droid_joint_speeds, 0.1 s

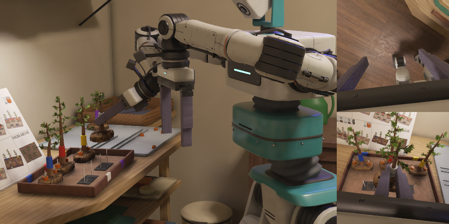R joints 103 41 -110 129 44 -107 122, 499 -270 187, 66 -49 -57, -59 -81 1, 13. L joints 106 42 -86 109 -74 100 -111, 408 166 232, 0 0 -100, 0 -100 0, 128. Torso joints 362. Base. Camera 853 1406 559, -32 -93 -20, -94 33 -2

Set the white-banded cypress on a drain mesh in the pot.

[-0.05, -0.39, 0.06, -0.59, -0.02, 0.30, -0.22, 0.94, 0.00, 0.00, 0.00, 0.00, 0.00, 0.00, 0.00, 0.00, 0.000, 0.000, 0.000, 0.00]
